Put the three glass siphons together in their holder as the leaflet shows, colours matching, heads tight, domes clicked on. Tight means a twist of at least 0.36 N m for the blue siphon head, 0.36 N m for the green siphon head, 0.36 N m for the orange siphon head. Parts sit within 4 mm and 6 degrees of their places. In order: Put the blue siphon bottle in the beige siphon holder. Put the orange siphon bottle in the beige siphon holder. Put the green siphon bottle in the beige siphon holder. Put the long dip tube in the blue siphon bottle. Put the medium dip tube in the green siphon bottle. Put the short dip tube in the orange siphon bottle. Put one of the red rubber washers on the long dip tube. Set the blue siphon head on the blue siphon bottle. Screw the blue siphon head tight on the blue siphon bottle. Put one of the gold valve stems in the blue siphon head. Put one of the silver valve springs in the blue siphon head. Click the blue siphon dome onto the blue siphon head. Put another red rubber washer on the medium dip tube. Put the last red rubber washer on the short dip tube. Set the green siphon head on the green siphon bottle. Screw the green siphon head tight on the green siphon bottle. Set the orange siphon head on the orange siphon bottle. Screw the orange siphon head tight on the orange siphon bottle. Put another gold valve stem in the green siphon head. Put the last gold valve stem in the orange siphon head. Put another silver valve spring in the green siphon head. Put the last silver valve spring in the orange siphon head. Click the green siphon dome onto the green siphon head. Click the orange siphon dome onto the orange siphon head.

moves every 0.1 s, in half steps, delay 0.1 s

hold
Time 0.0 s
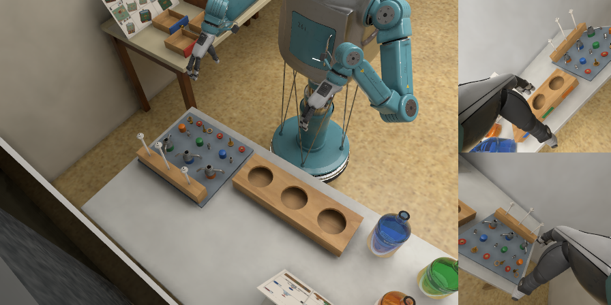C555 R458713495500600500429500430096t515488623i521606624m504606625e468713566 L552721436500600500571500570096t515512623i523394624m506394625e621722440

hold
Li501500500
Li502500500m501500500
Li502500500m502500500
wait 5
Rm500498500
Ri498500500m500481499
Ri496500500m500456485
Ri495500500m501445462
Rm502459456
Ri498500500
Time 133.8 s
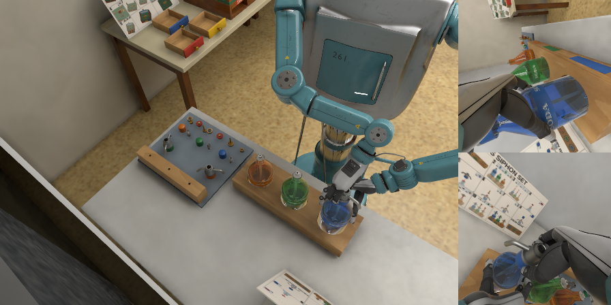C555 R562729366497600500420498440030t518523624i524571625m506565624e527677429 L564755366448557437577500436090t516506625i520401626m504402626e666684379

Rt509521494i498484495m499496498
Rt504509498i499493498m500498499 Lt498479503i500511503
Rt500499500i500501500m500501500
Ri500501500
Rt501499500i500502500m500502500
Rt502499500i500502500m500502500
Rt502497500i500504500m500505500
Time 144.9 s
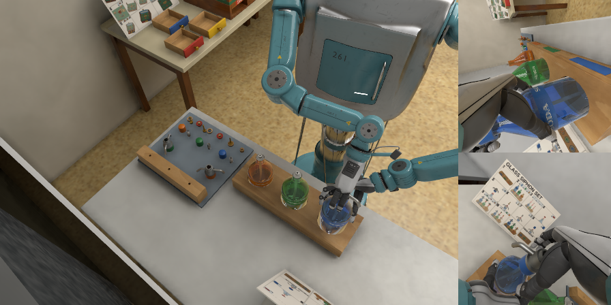C555 R564729364499600497440497420073t513499624i524587626m507587625e520677430 L564755367448557437577499436090t517506625i519400626m503403627e666684378

hold
hold
Lt500479503i500513503
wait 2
R500500503501496498500
R501500506503490500500
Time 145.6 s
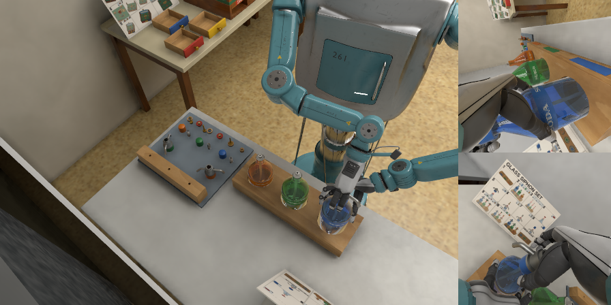C555 R564729364500600497441498420067t515506624i524587626m507587625e520677430 L564755367448557437577500436090t516507625i520400626m504403626e666684379

R499500504503484500500
R499500504502478501500
R498500503500472500500
R498500503500470500500 Lt499478503m501509500
R499500502502472501500
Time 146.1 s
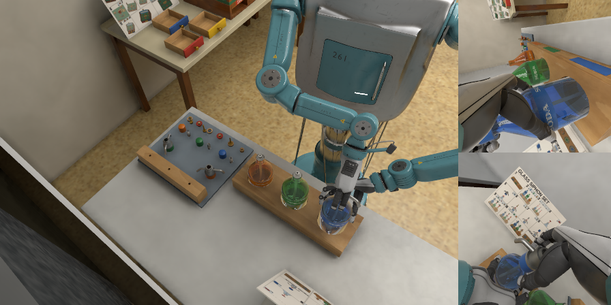C555 R563729366500600498456498410067t515506624i524587626m507587625e514677432 L564755367447557437577500436090t516507625i520400626m504403626e666684379

R500500503503474500500
R500500503501480498500
R499500502500488500500
R500502500500494500500
hold
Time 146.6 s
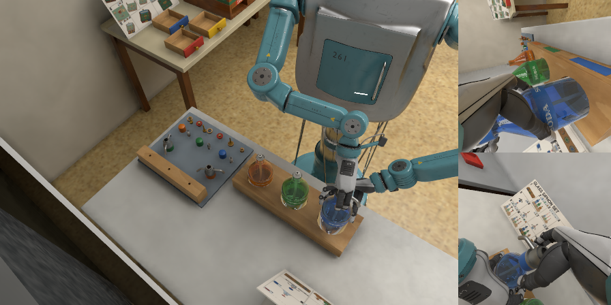C555 R563729366500600499473499404067t515506624i524587626m507587625e510676433 L564755367447557437577500436090t516507625i520400626m504403626e666684379

hold
Rt500503500i500498500m500497500
Rt500505500i500496500m500495500
Rt500505500m500495500
Rt500505500i500496500m500495500 Lt498478503
Rt500505500i500496500m500495500
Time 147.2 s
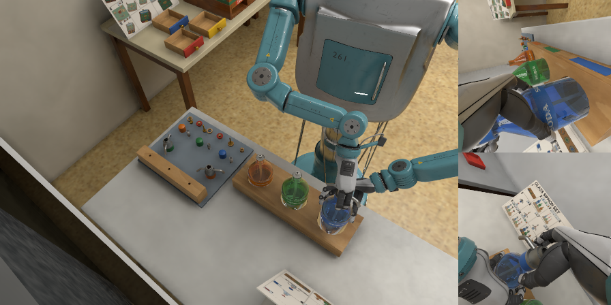C555 R563729366500600499473499404057t515511624i524583626m507582625e510677433 L564755367447557437577500436090t516507625i520400626m504403626e666684379

Rt500505500i500495500m500495500
Rt500504500i500495500m500495500
Rt500504500i500495500m500495500
Rt500504500i500494500m500495500
Rt500504500i500494500m500495500
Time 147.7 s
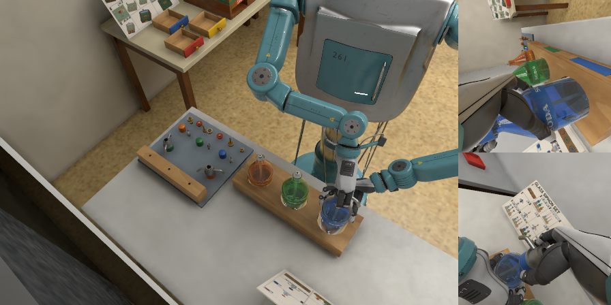C555 R563729366500600499473499404043t515517624i524575626m507575626e510677433 L564755367447557437577500436090t515507625i520400626m504403626e666684379

Rt500504500i500494500m500500499
Rt500504500i500499499m500501499
Rt500504500
Rt500501500
Rt500506499i499493499m500496500
Rt501511498i499490499m500493499
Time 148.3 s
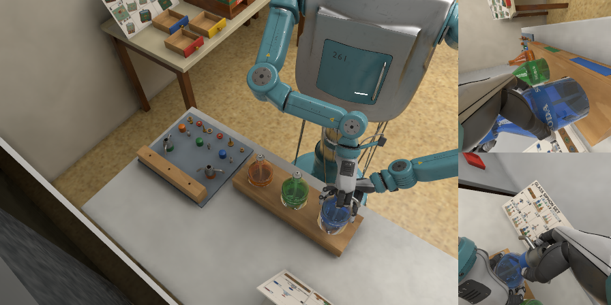C555 R563729366500600499473499404036t515522624i524572625m507573625e510677433 L564755367447557437577500436090t515507625i520400626m504403626e666684379

Rt501513497i499489498
Rt501515496i498489498m499493498
Rt501518496i498488498m499492498
hold
Rt502519495i498487497m500491497
Rt502522494i498485497m500490497 Lt497478503
R499500502500504500500t502525492i498484496m500488496
R499500502500510500500
R500500500500512500500
R500500500500512500500e509494494
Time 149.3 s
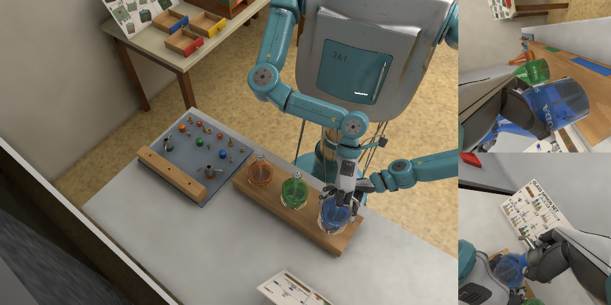C555 R563729366500600499468499405034t514524624i524572626m506573625e511677433 L564755367447557437577500436090t515507625i520400626m504403626e666684379

R499500502502512501500
R499500502502512501500
R499500502500512500500
R499500502500512500500t506525492
R499500502500512500500
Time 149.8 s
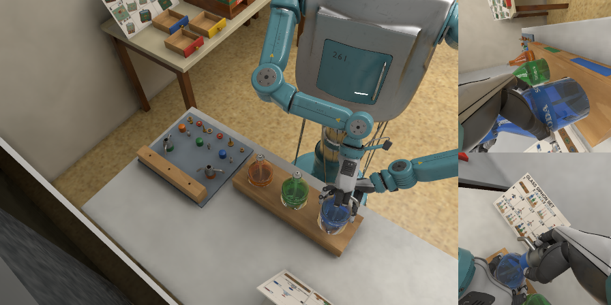C555 R563729366500600499459499409034t512524624i524571625m507573625e513677432 L564755367447557437576500436090t514507625i521400626m504403626e666685379

R500500500500512500500
R500500500500512500500
R499500502502512501500t509525492
R499500502502512501500
Lt500478503i499512502
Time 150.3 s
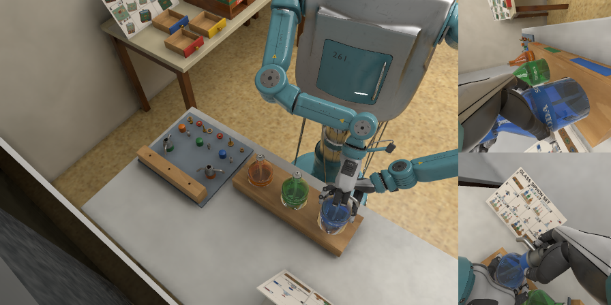C555 R563729366499600499450499413033t511524623i525571625m506573625e516677431 L564755367447557438576500435090t514507625i521400626m504403626e666685379

R500500500500506500500
R500500500500506500500t511525492m499487495
R499500502501506498500
R499500502501506498500
R497500500500506500500
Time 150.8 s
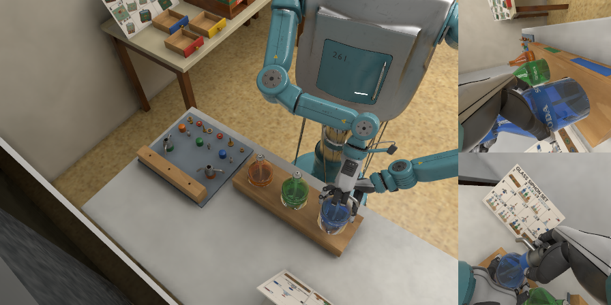C555 R563729366500600499448499415033t511524623i525571625m506573624e517677431 L564755367447557438576500435090t514507624i521400626m504403626e666685379

R500500500502506501500t512525492i496485496m500487496
R500500500502506501500
R499500502500506500500 Lt501478503m500509500
R499500502500506500500
R499500502500508500500t513525492
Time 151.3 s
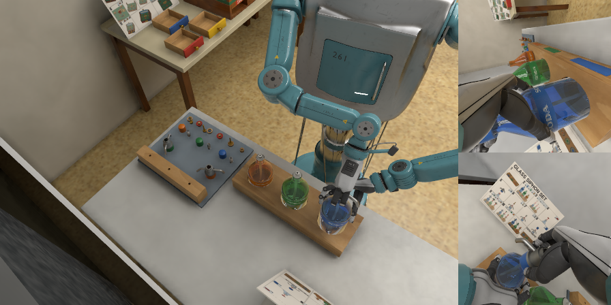C555 R563729366500600499445499416033t512524624i525571625m506573625e518677431 L564755367447557438576500435090t514507624i521400626m504403626e666685379

hold
R499500502500506500500
R497500500500506500500
R497500500502508501500
R500500500502508501500 Lt502478503
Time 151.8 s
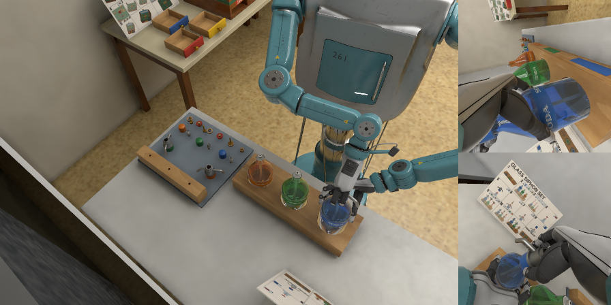C555 R563729366499600500442499418033t513524624i525570625m506573625e519678431 L564755367446557438576500435090t514507624i521400626m504404626e666685379

R500500500500508500500
Rt513526492i496485496
R499500502500506500500
R499500502500508500500
R500500500500500500500 L500500500500500500500t503478503
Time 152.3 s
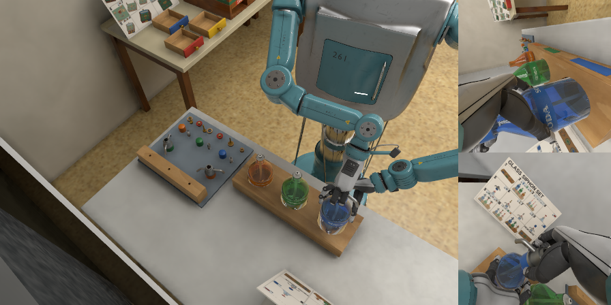C555 R564729366500600499440499420033t513524624i525570625m506573625e520678431 L564755367446557438576500434090t514507625i521400626m504404626e666684379

hold
hold
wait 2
R499500502500504500500
R499500502500508500500
R500500500500512500500
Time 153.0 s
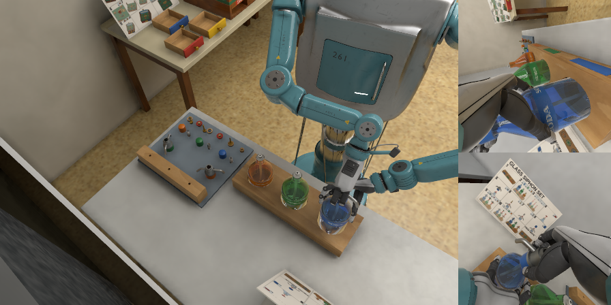C555 R563729366500600499441499419033t514524624i525570625m506573625e520678431 L564755367446557439575500434090t515507624i521401626m504404627e666685379

R500500500500516500500
R500500500500516500500
R499500502
Rt514526492
hold
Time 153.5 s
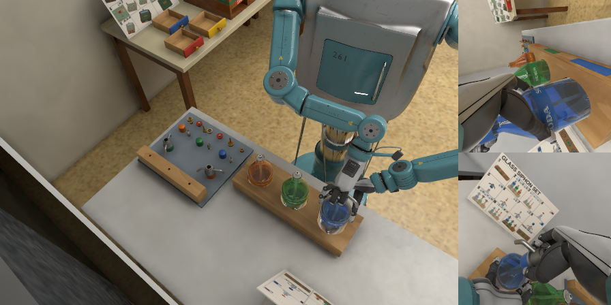C555 R564729366500600499435499424033t514524624i525570625m506573625e522678430 L564755367446557439575500434090t515507624i521401626m504404627e666685379

hold
Rt501522492m500486495 Lt504477503i498511502
R499500502500506500500t499521493
R500500503500510500500t492515495
R500500503502514501500
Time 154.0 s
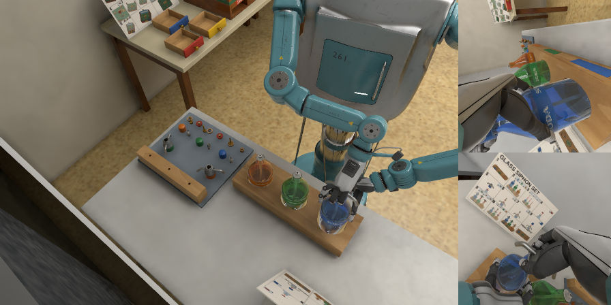C555 R564729366500600499433499426023t528531622i523567625m505572624e523678430 L563755368446557438575500434089t515507625i521401626m504404627e666684379

R499500502502516501500t491516495
R498500503500512500500
R498500503500506500500t491517494i499490497m501487495
hold
Rt491517494i499491497
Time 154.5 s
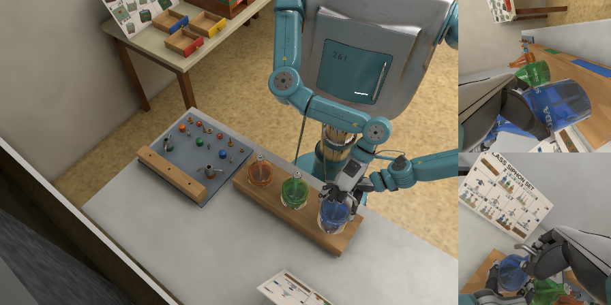C555 R564729366500600499426499432025t524529623i524566624m506572624e526678430 L563755368446557438575499434089t514506625i521400626m504404627e665684379

Lt506478503i497511502m499509500
R500500500500500500500t489518494 L500500500500500500500
hold
hold
Rt489518493i499493498m501486495
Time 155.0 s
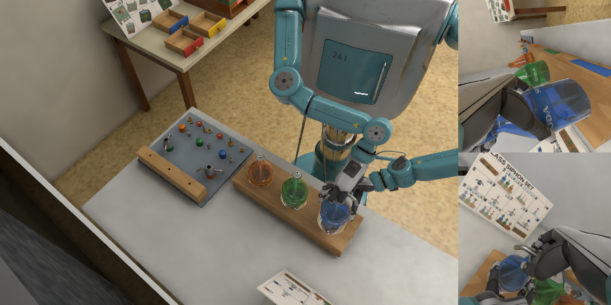C555 R564729365500600499426499433025t523529623i523565624m506572624e526678430 L564755368447557438575498434090t515507625i520401626m503404627e665683378

R500500500500500500500 L500500500500500500500
Rt487518493
hold
Lt502477503i499511502m501508500
Rt492521493i499494499m499483495
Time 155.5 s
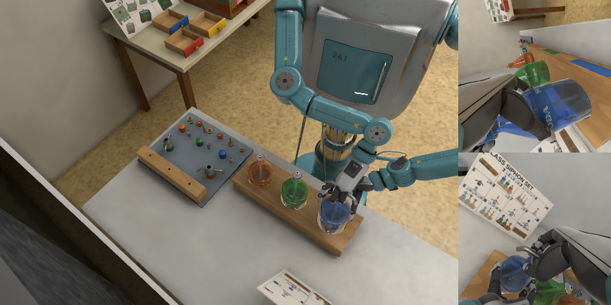C555 R564729365500600498425499433022t516530622i523561623m507572624e527678430 L563755368447557437575497434089t514506625i520400626m503404627e664683377

hold
Rt496517495i500497500m499485496 Lt504481503i499510502m500507500
Rt498507498i500500499m500493498 Lt502492502i499504501m500503500
Rt500499500i500502500m500500499 Lt500501500i500499500m500499500
Rt500498500i500503500m500501500 Lm500499500
Rt499498499i500503500m500501499 Lt501501499i500499499m500499500
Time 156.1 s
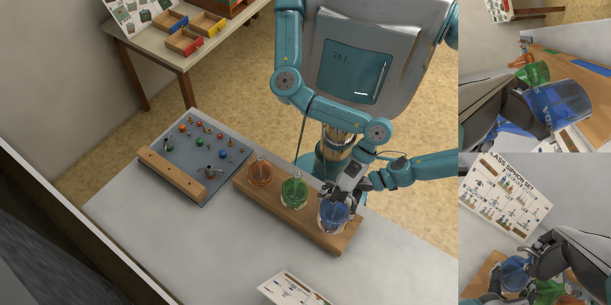C555 R564729365500600498426499433022t517529623i523560623m507573624e527678430 L563755368447557437575498434093t514508624i520399626m504401627e664683377

Rt499497500i500504501m500502500 Lt501502499i499499499m500499500
Rt499495500i500506501m500504500 Lt501505499i499495498m500496500
Rt498486501i500517501m499511500 Lt500511496i500486493m500487496
Rt497480501i500522501m499514501 Lt500509496i501484491m500488495
Ri500522500m499509501 Li501489493
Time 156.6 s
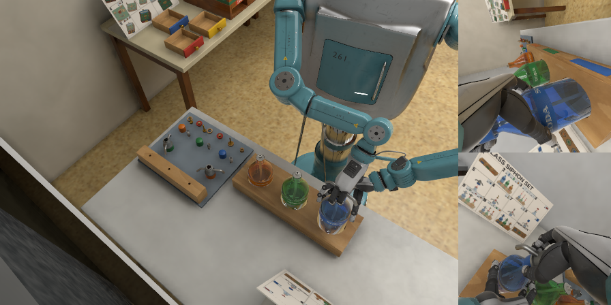C555 R564729365500600499426499433051t516515624i523578625m507584625e526678430 L564755368447557437575498434096t515517621i520388622m503390624e665683378

Rt499493500i500509500m500502500 Li501498497m501497498
Rt501500500i500499500m500497500 Li501502501m501498499
R500498500t501502500
R499486502502498501500e495486494 L508496506502498501500t501501500
R496468505m500499500e487470488 L518492513503498502500i500501501
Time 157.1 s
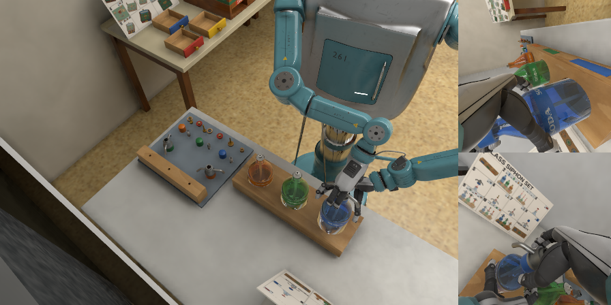C555 R564728365500600499426499433061t515509624i523585625m507585625e526677429 L564754368447557438576499434096t515519619i521387620m504387621e666683378

R498444503e485458484 L531486529
R499428502e484444481 L540478544
R500432500e488440482 L545474550
R500450500e493448485 L545476550
R500472500e496468492 L537482544
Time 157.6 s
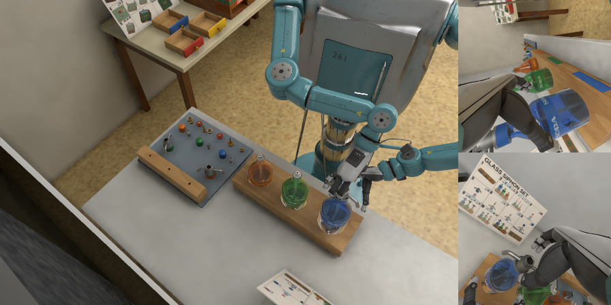C555 R564714366499600499426499432061t515509624i523585625m507585625e522664425 L573750378447557438576500435096t515520619i521387620m504386621e675678380

L525486530
R500498500 L513492517
hold
hold
hold
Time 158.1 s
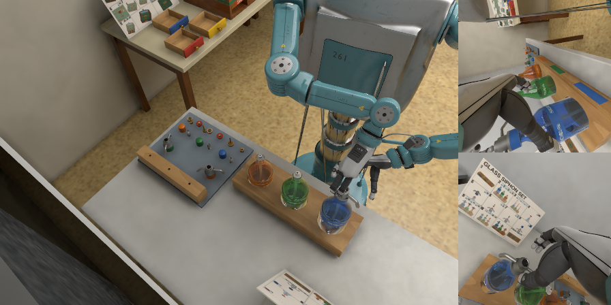C555 R564711366499600499426499432061t515509624i523585625m507585625e522663425 L578747383447557438576500435096t515520619i521387620m504386621e678677382

hold
Rt500496501i499505501m499491498
Rt500489501i496512501m498474485
Rt500484500i494514500m499465467
Rt500483498i494512498m501470456
Ri496509498m501485466
Rm501495483
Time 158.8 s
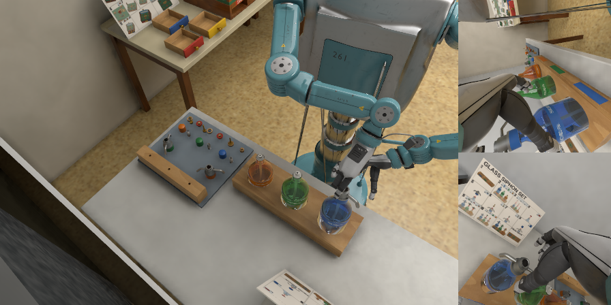C555 R564711366499600499426499432069t515490623i516603625m506544581e522663425 L578747383447557438576500435096t515520619i521387620m504386621e678677382

Ri499503499m500499494
hold
R495500504t500509501i499496501
R481502513t500515502i500493501
R461508526t500515501i500489500
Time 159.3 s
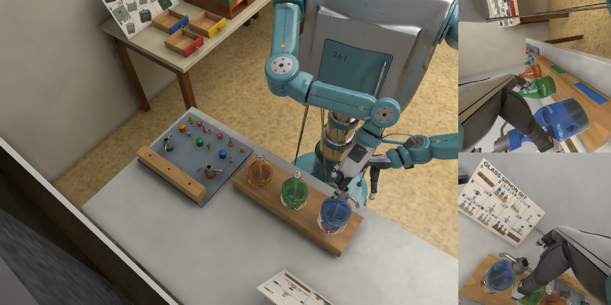C555 R563711367499600499426499432064t515493624i515600626m506543575e520663425 L578747383447557438576500435096t515520619i521387620m504386621e678677382

R441514541t500512500 L500500500
R427520553t500511500i500495499
R420524563t500513500i500494499e411514542
R418528566t500513500i500489500e410510549
R418528569500500503500t500510500i500489500
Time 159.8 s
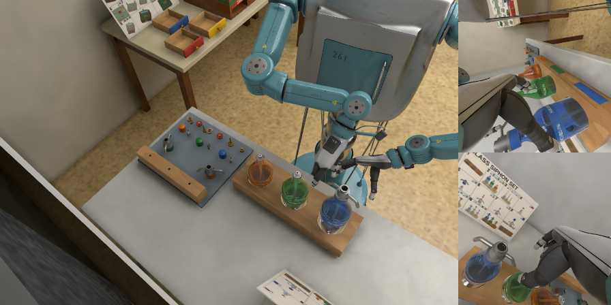C555 R543717381500600499426499432034t515515625i515584626m506543575e498667435 L578747383446557438576500435096t515520619i521387620m504386621e678677382

R420530570t500509500i500488500
R421532571t500508500i500488500
R423532573t500509500i500488500e426504575
R424532574500500500500t500503499i500495499m500500499e431500578
R424532574t500500499i500498500e436498585
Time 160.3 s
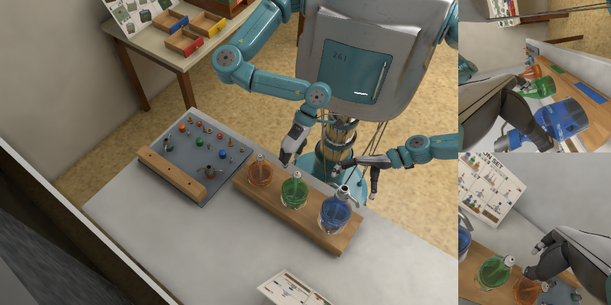C555 R523725400499600498427498432013t515528625i516568626m506543574e478670454 L578747383446557438576500435096t515520619i521387620m504386621e678677382

R426534575500498503500t500501500i500498500e444500591
R429534574t501511497i501488497m500500498e451496595
R432538577t500499501i500499500m500500501e456494599
R433538580500500500500t499500500i500499500m500500501e462490603
R433540580t500507498i500493498m500500499e470488607
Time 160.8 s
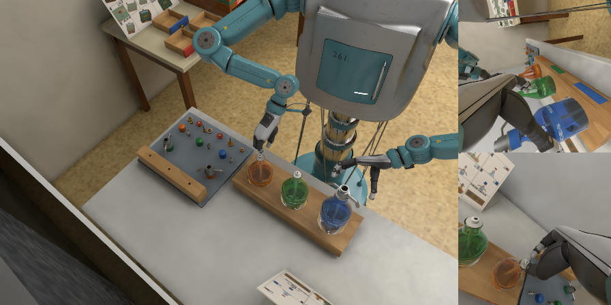C555 R504734420497600498427497431009t515529624i516564625m506543574e465668479 L578747383447557438576500435096t515520619i521387620m504386621e678677382

R435540579t499500500i499500500m500501500e479486608
R437542580499500502500t501507499i501494499m500500499e488484605
R440544583t500495502i499506502m500500501e496482601
R443548582m500500501e501480594
R446550582i499505501e506480584
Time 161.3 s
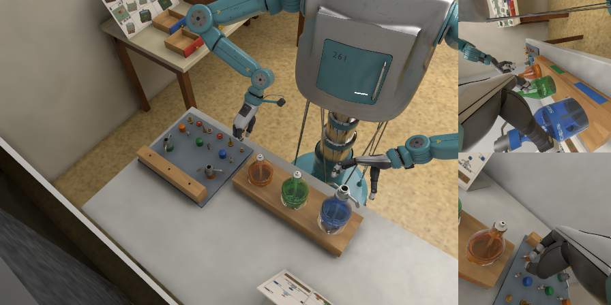C555 R489744439497600497427496431004t515533624i516561625m506543573e462664506 L578747383447557438576500435096t515520619i521387620m504386621e678677382

R447554580
R452560576499498502500
R462564569
R473562554
R483552530
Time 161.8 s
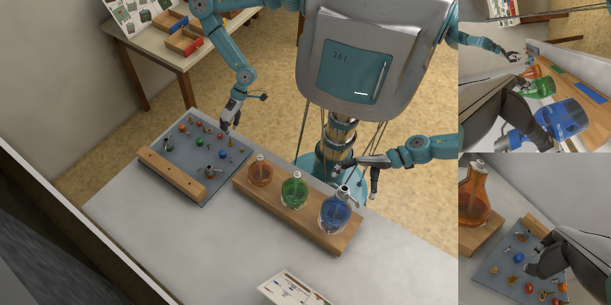C555 R476761459496600497428495431009t515530625i515564625m506544574e464662519 L578747383447557438576500435096t515520619i521387620m504386621e678677382

R495536511
R499518502
hold
hold
R509498491
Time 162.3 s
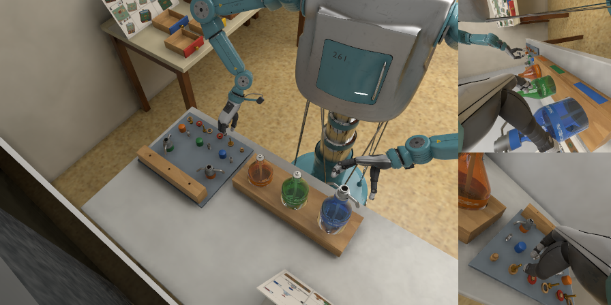C555 R475766461496600496428495431009t515530625i515564625m506544574e464665517 L578747383447557438576500435096t515520619i521387620m504386621e678677381

R520498482
R534496470
R543496462e497524456
R543496462
R535498469
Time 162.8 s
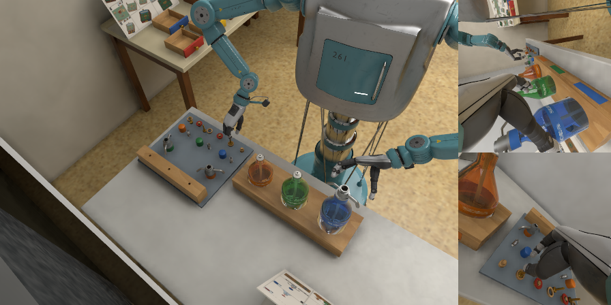C555 R483765454496600496428495431009t515530625i515564625m506544574e464670510 L578747383447557438576500435096t515520619i521387620m504386621e678677381

R523502482
R510506493
R502506497
hold
hold
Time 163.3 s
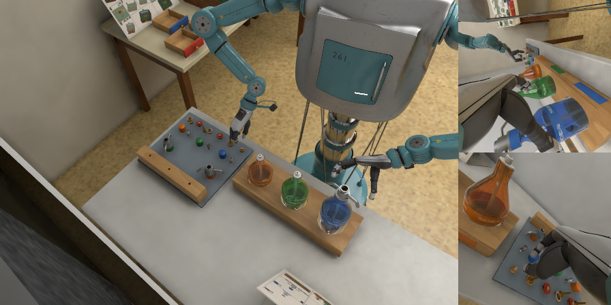C555 R487766451496600497428495431009t515530625i515564625m506544574e465672506 L578747383447557438576500435096t515520619i521387620m504386621e678677381

hold
R491500509
R480498518
R465496529
R454496536
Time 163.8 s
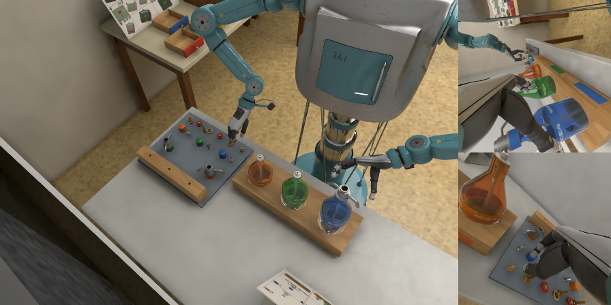C555 R483766454496600497428495431009t515530625i515564625m506544574e464670510 L578747383447557438576500435096t515520619i521387620m504386621e678677381

R454496536
R463496530
R479502519
R490508507
hold
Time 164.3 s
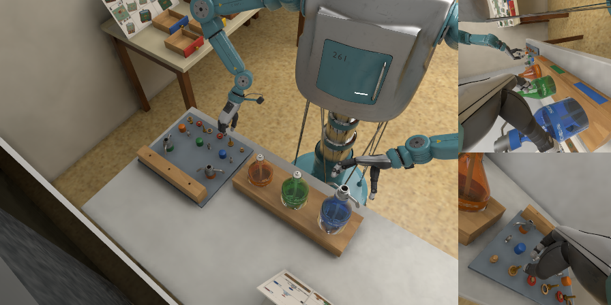C555 R475766460496600496428495431009t515530625i515564625m506544574e464665517 L578747383447557438576500435096t515520619i521387620m504386621e678677381

hold
hold
R502516501
R500530503
R499540502e502524474
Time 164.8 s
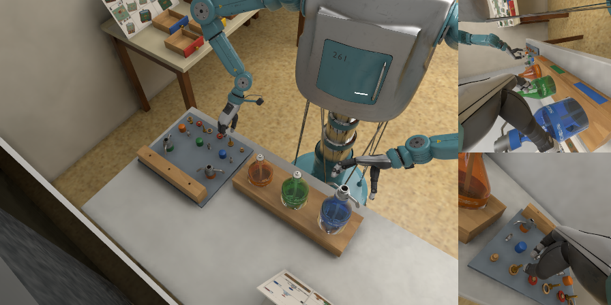C555 R475770460496600496428495431009t515530625i515564625m506544574e465667516 L578747383447557438576500435096t515520619i521387620m504386621e678677381

R498538499
R500532500
R502522501
R500510500500502500500
hold
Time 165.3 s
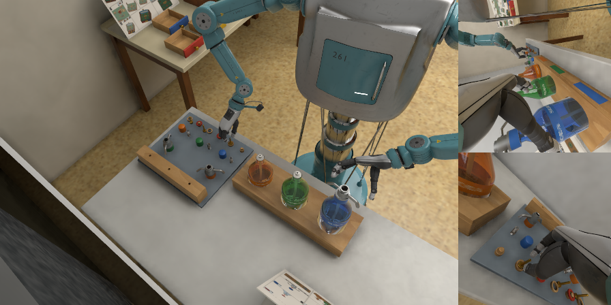C555 R475776460496600496428495431009t515530625i515564625m506544574e465671511 L578747383447557438576500435096t515520619i521387620m504386621e678677382

R500500500
Rt500504500i500497500
Rt500506500i500495500
Rt500506500
Rt500506500i501495500
Rt500505500i501495500
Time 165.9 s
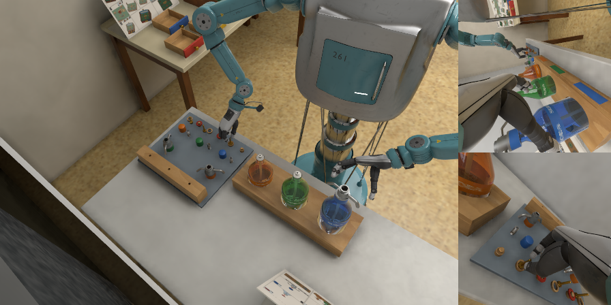C555 R475776460496600496427495431002t515535625i516560625m506544574e465671511 L578747383447557438576500435096t515520619i521387620m504386621e678677382

Rt500505500i501495500
Rt500506500i501495500
Rt500503499i500497499
Rt500506497i500494497m500500497
hold
